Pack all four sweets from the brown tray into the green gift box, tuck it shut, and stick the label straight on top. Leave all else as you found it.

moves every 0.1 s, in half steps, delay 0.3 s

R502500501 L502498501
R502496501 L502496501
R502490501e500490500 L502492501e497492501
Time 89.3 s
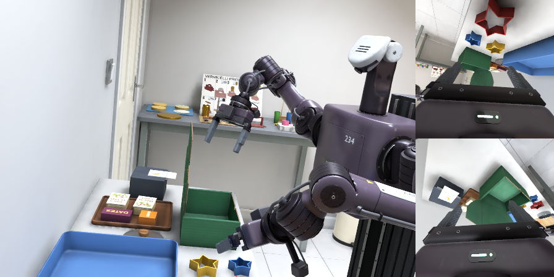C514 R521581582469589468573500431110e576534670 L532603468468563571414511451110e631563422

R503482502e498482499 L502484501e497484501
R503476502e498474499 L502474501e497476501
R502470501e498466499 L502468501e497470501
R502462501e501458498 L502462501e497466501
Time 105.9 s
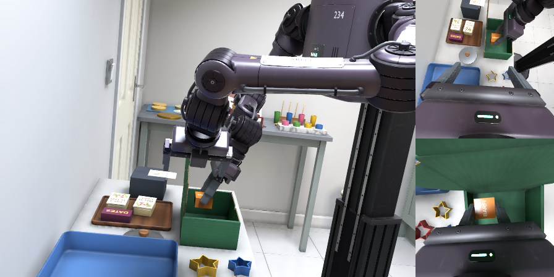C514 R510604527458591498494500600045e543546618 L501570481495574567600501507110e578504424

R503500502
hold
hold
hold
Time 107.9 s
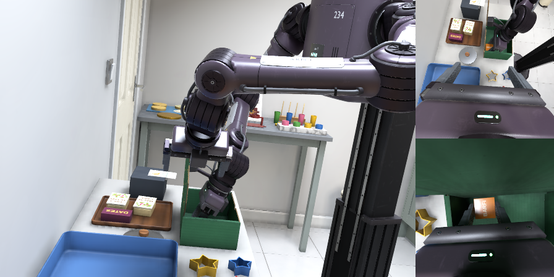C514 R504628527458591498494500600045e536544612 L501570481495574567600501507110e577503424

hold
hold
hold
R503500502
hold
hold
R502500504500500500510
R502500504500500500508
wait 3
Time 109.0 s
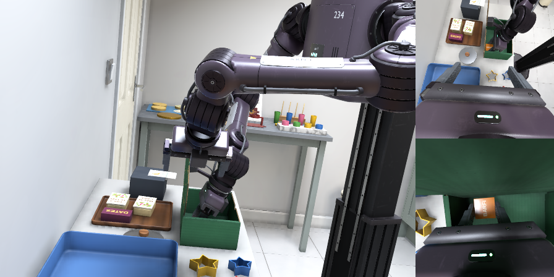C514 R504628527458591497494500600045e536544612 L501570481495574567600501507110e577503424

hold
R500494500
R500474500
R502450501
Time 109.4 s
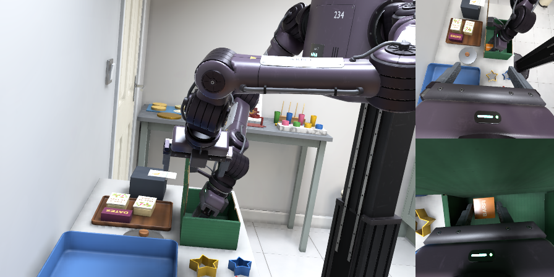C514 R504628528458591498494500600053e536544613 L501570481495574567600501507110e577503424

R506430501
R513420506499500502500
R516418524499494502500
R514422546498488503500
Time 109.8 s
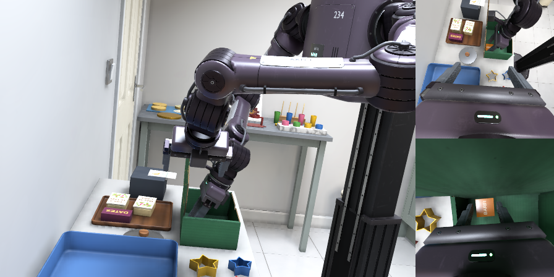C514 R504620527458591497494500600053e537544614 L501570481495574567600501507110e577503424

R511450575499478506500
R507482596498470508500e477414608
R506496605498468508500e459382609
R505498606496468507500
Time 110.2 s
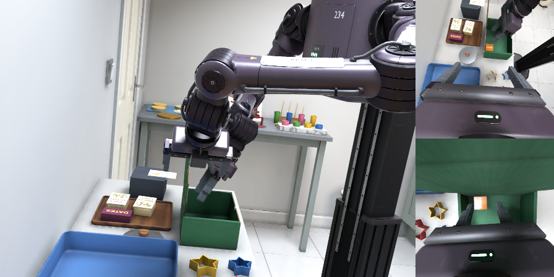C514 R507603534457590493487501599053e543543624 L501570481495574567600501507110e577503424

R506500605496468507500
R509498604498468508500
R511496605498468508500
R506494602498466508500
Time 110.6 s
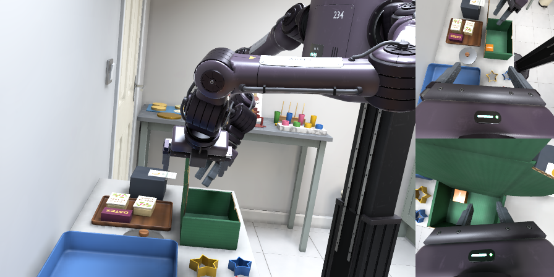C514 R508602557455587480463502593053e537518648 L501570481495574567600501507110e577504424

R491494595496464507500
R474494585497464505500
R449492568497464505500
R429490548498464503500
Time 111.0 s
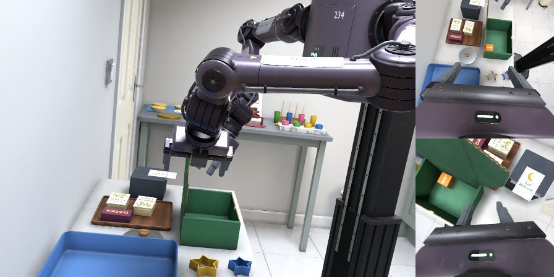C514 R509601580457584467440501580053e542493661 L501570481495574567600501507110e577504424

R413490527499466502500
R405490505500468500500
R409496484504466498500
R419504467507464497500
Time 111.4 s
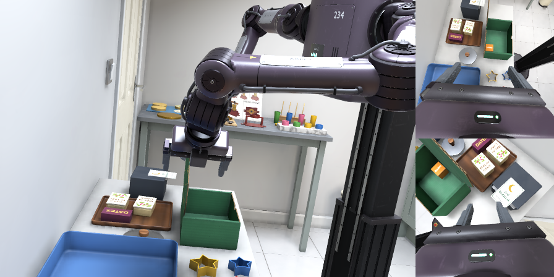C514 R495599594465582454420500560053e545481663 L501570482495574567600501507110e577504424

R439512446508464498500
R461520429513466498500
R478528416516468496500e434572436
R488532413516468496500
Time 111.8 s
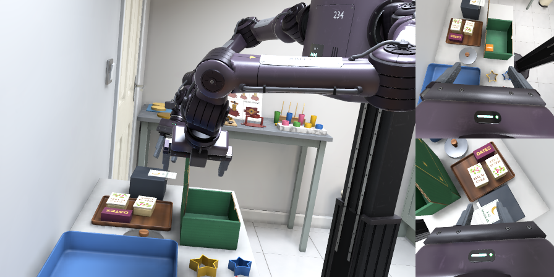C514 R475600590480583449407500537053e540491660 L501570482495574567600501507110e577504424

R491526427513474498500
R496520446510480499500
R500508474505490499500
R504500493503498499500
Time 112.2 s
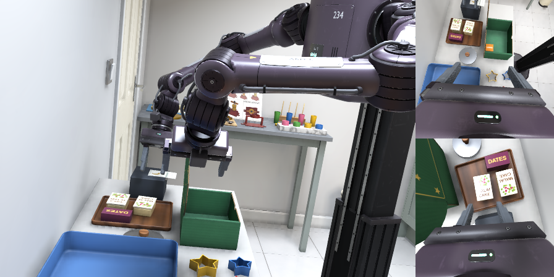C514 R470606571494589455401500512053e527506647 L501570481495574567600501507110e578504424

hold
hold
R500516493500500500517
R499532486
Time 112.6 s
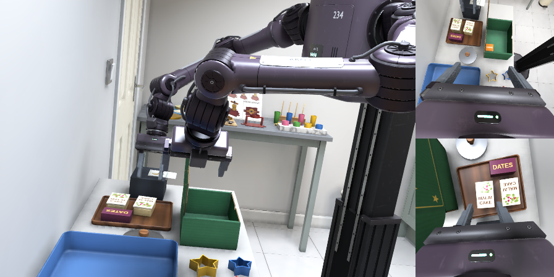C514 R470608566498591458400500505053e522511640 L501570481495574567600501507110e578504424

R502538482
R500536484
R500536484
R502534485
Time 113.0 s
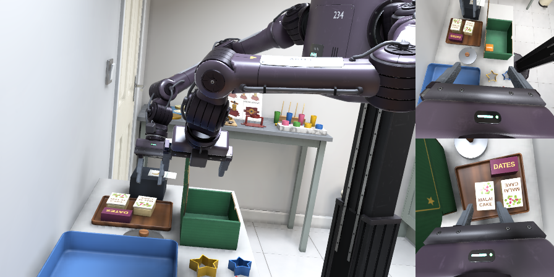C514 R469613564498591458400500505053e521513637 L501570481495574567600501507110e578504424

R502530485
R502528485
R502528485
R501526487
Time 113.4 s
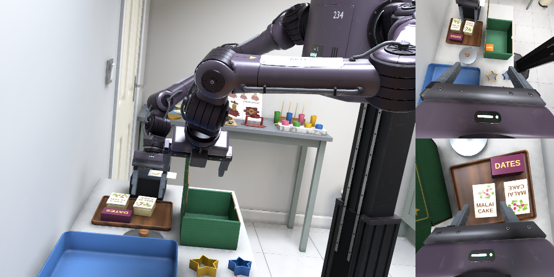C514 R469621560498591458400500505070e520518632 L501570481495574567600501507110e578504424

R501514494
hold
hold
hold
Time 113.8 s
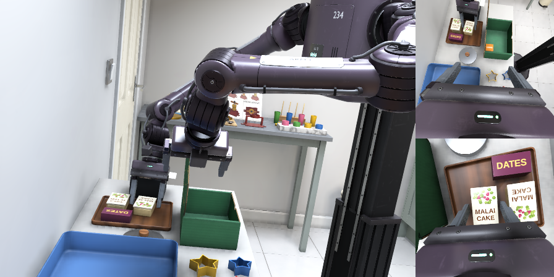C514 R469628557498591458400500505070e519522627 L501570481495574567600501507110e578504424

hold
R501498498
R501496498
hold
hold
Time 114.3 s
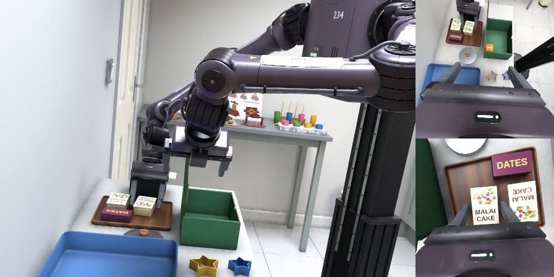C514 R469628558498591458400500505070e519522627 L501570481495574567600501507110e578504424

hold
R503498499500500500496
hold
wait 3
R502498501500500500496
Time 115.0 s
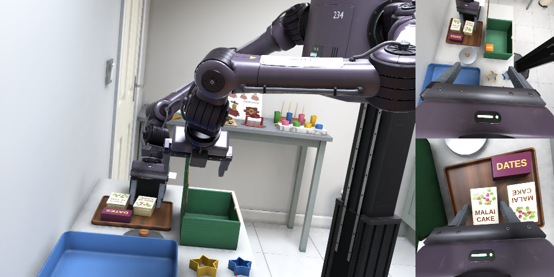C514 R469627557498591458400500505070e519522626 L501570481495574567600501507110e578504424

hold
R503498499500500500496
hold
R503498499500500500496
